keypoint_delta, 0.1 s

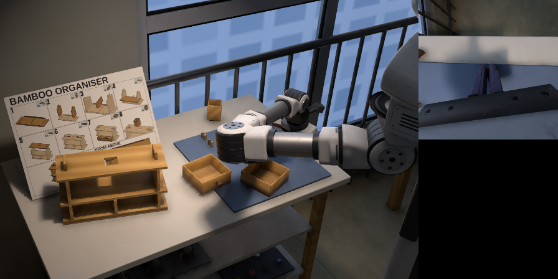R 338 1057 1459, 25 94 24, 69 0 -72, 7. Base. Camera 1081, 2 58 82, 100 -3 0

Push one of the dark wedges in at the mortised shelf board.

R500495500503501494494501504 B500500500
